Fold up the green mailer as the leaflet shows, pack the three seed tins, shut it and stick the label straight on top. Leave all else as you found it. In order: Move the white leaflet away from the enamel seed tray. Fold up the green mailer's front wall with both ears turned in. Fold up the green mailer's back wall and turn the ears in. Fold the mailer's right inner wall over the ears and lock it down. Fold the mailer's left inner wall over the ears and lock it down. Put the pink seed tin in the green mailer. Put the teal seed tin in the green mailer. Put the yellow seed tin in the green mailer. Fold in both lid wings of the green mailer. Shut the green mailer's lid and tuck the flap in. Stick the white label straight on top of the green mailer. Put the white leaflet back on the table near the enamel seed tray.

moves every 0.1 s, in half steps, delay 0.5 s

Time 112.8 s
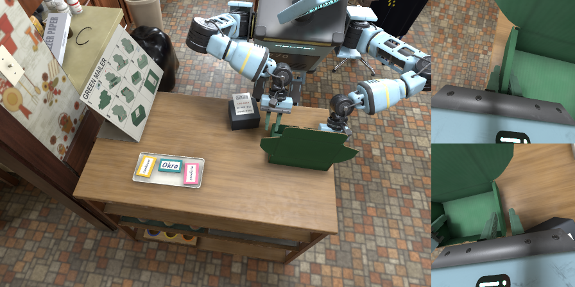C559 R552730402492588454402500518026e487662454 L608755383490584447402500518026e686686429

R494500500500500500540 L501496503
R461502498502498501540 L504460522505500497500
R423504497503496499538e431510533 L507418540509504497514
R403506497503494499500e417514545 L511402539508520494500
R401506495503494499500e420520549 L515412526504540493500
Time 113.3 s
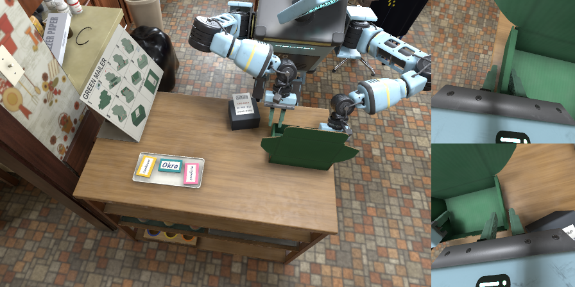C559 R554729404491588454402500518026e488661454 L608755384490584447402500518026e686686429

R404508491502494501500e426526548 L519432506499552491500
R408506486502494501500e435524549 L519448493494558492500
R408506480502494501500e447526542 L517460486492558491500
R411502468502496501500e458524535 L517464484492558491500
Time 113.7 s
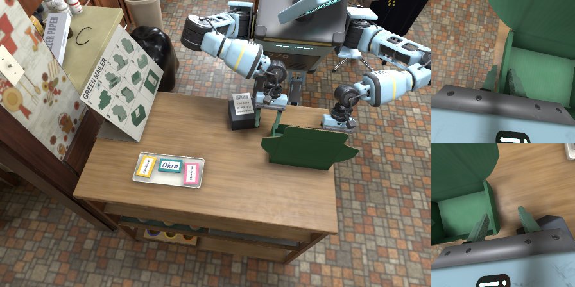C559 R540730403493589455401500515072e476663460 L610741390489587452403501524040e690678433

R420502454502496501500e473522521 L517466484492560491500
R427502440502494501500e485520508 L519468487492560491500
R431502433500494500500e495518496 L519468487492560491500
R431500433500494500500e498516493 L519466487490560491500
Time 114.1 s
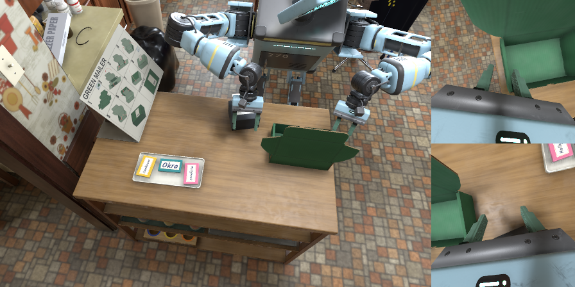C559 R522731401495590456401500511072e465667468 L613730390477587456418507556040e698677439

R431500433498494499500 L517466486492560491500
R431502433500494500500 L517464484494560494500
R429502432499494502500 L512456481495560496500
R433500433499494502500 L506446475499558502500
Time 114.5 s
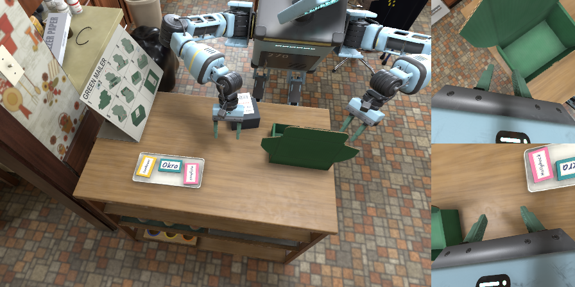C559 R503732389497590457400500507072e458673473 L618722386463586465455516588040e704679445

R437506439497494501500 L487430462510542514500e450482459
R444514445498494499500 L469422453521524525500
R455528457 L458420452527514529500
R468542469499498502500e517520478 L460426454529508528500
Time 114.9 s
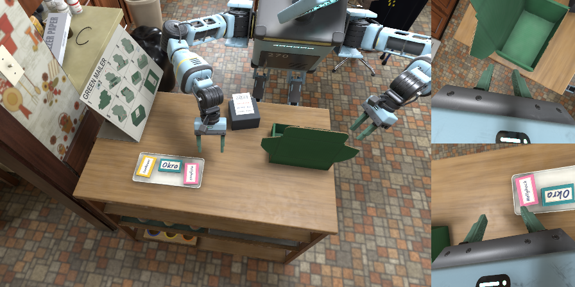C559 R488732374499590457400500502072e459678469 L621713383454587480497522598040e704680444

R477544478499498502500 L466436460524504524500
R487524488 L482462478514500515500
L494486494
hold
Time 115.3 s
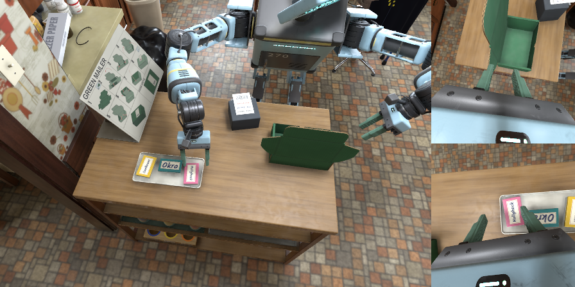C559 R476735362502590457400501498072e463684462 L616697374439579503517510598040e690677434

hold
hold
R498504499502502501500
R497524503513506500500
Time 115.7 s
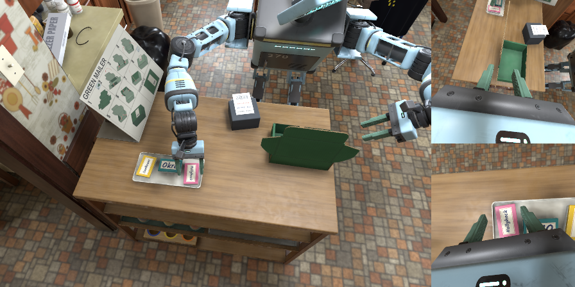C559 R472741359501590457400500497072e465686460 L611688368430571513519500598040e679676428

R494546505523508499500
R497558503519508500500
R499558502510504501500
R497536503
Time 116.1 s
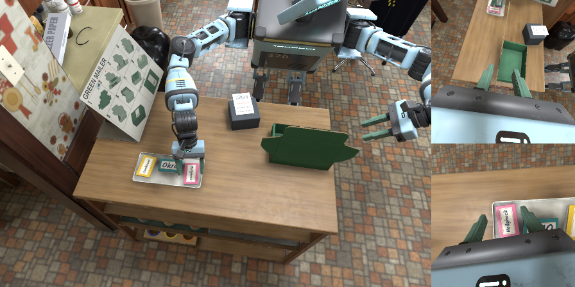C559 R472741359501590457400500498072e465686460 L611689368430571513518500598040e679676428

R497512501
R500502500500500500472
hold
hold
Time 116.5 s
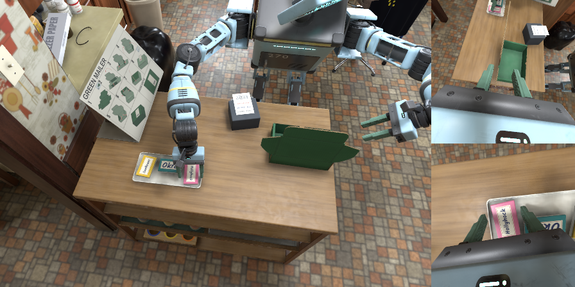C559 R472752360499595469400500502072e471692454 L611689368430571513518500598040e679676428

hold
hold
hold
R498448499
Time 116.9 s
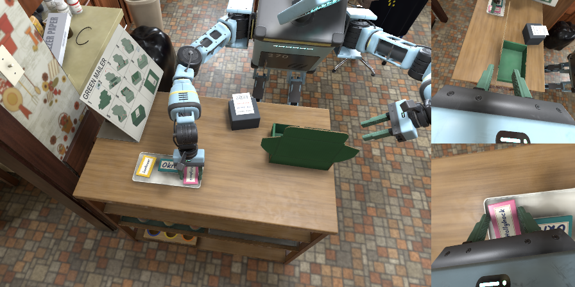C559 R472753360499595469400500502056e471693454 L611689368430571513518500598040e679676428

R501398503e504448508
R521386519500502500500e492436519
R544414539e479440533 L502500501
R563452555500504500500
R576484565
R586500575503504499500
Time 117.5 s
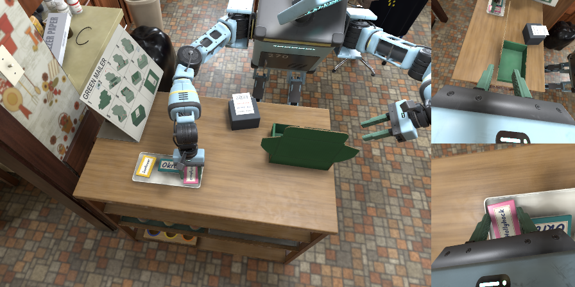C559 R471746360499595469400500502056e471687455 L611689368430571513518500598040e679676428

R592500581503506499500e480476531
R595500584500506500500e487472527
R597500585500504500500e497472518
R600502577503504499500e509472505
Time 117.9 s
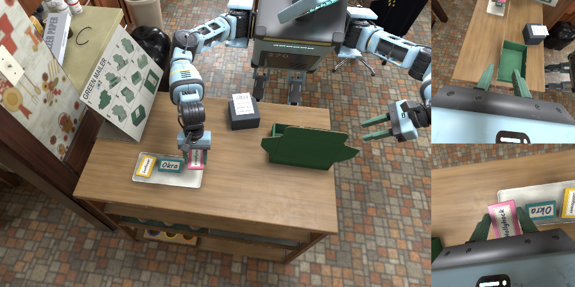C559 R480731367498595469400500504056e467679460 L611689368430571513518500598040e679675428

R605502568503506499500
R613502541
R618500503500502500500
R624502480501502498500e589484435
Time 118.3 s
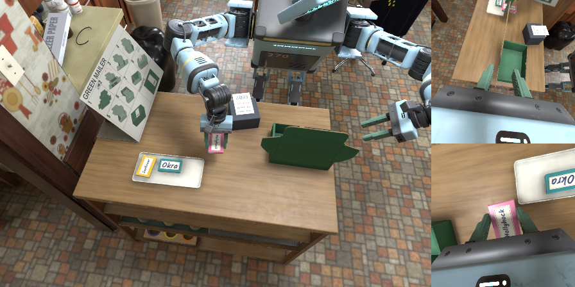C559 R502731387497595469400499509056e462672469 L611689368430571513518500598040e679675428

R626502472501502498500e601486437
R624498471500502500500e605490445
R624498471498502499500e608500450
R624500471498502499500e610506457
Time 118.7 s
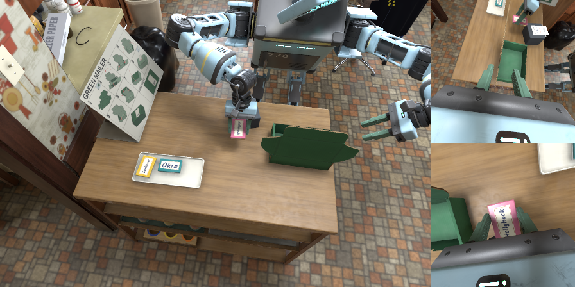C559 R524731398496595469401499512056e471667462 L611689369430571513518500598040e679675428

R622502471e614510464
R622500471498502499500e618516472
R619506474e620524478
R594538479e595536483
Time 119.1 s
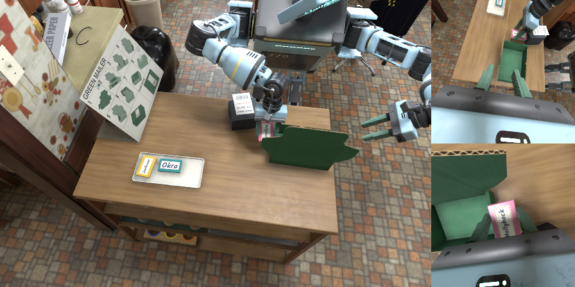C559 R551731392495595470401499514056e494665449 L611689368430571513518500598040e679676428

R557580486e557550484
R523600493e531556482
R505596497501502498510e510550486
R498564499
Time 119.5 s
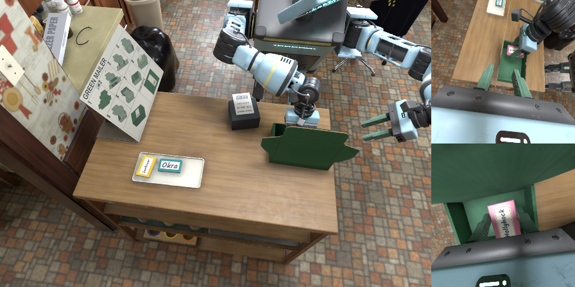C559 R575731386495595470401500515056e513667444 L611689368430571513518500598040e679675428

hold
R500504500
hold
hold
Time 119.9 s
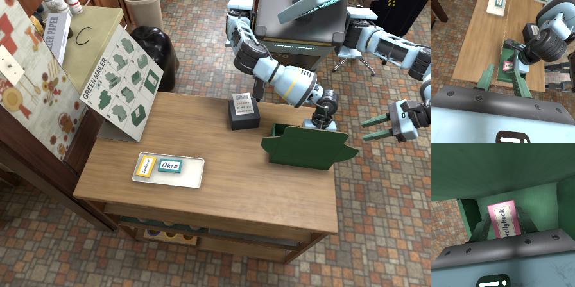C559 R589748383495595469401500516057e529680440 L611689368430571513518500598040e679675428

R498448499500498500500
R493400502499496502540
R469394511499488502540e457436518
R443422522500476500536e421442519
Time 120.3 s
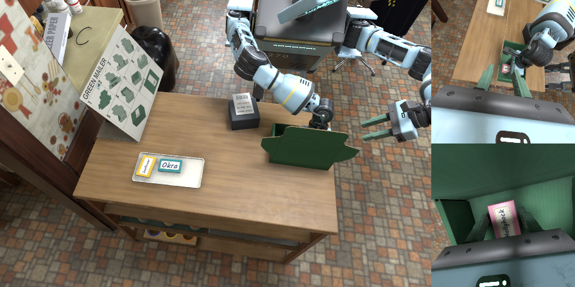C559 R589753383495595470401500517066e529681439 L611689368430571513518500598040e679675428

R411456529500462500500e385464519
R393484536502454501500e363486524
R385498540502452501500e358500533
R385500540500452500500e361508545
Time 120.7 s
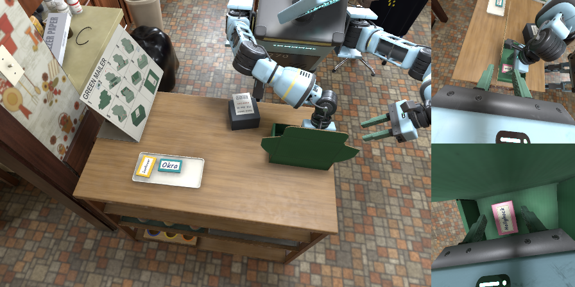C559 R588740384495595469401500514081e527676440 L611689368430571513518500598040e679675428

R384502542502452501500e368516555
R384500542502452501500e378522563
R384498542502452501500e386526571
R385498540502452501500e397532575
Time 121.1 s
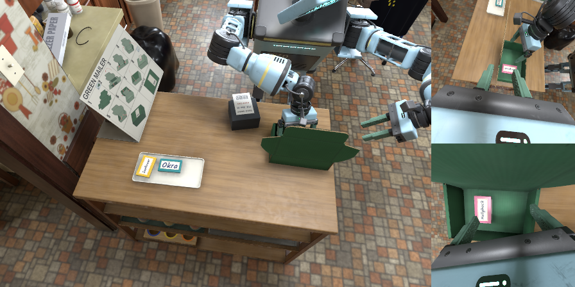C559 R565732391506595469402500481110e497668447 L611688368430571513518500598040e679675428

R384500537502454501500e409536578
R382500528500462500500e424534577
R383500499500490500500e448526559
R385500466499522502500e472514535
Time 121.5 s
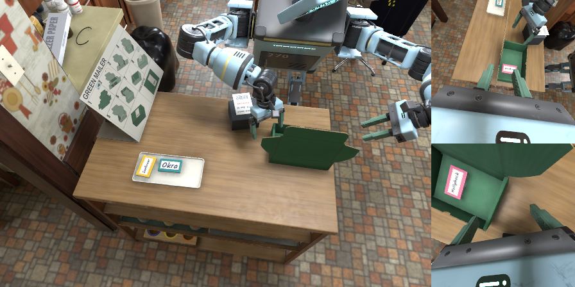C559 R544731399515595472413500451110e476671456 L611689368430571513518500598040e679676428

R384502447501540503500e485508521
R384500441502546501500e493506508
R385500439500548500500e497506501
R387502440499550502500e504500493
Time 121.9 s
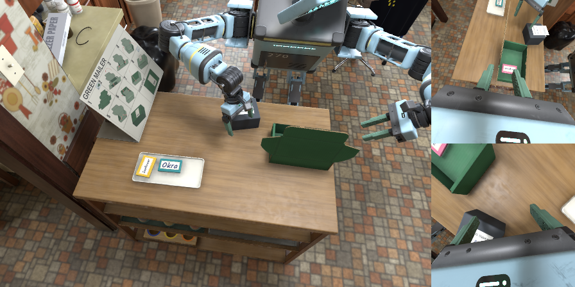C559 R515731406523595478430500429110e453679476 L611688368430571513518500598040e679675428

R386502442499550502500
R387500440499548502500
R387502440499548502500
R392506443499548502500
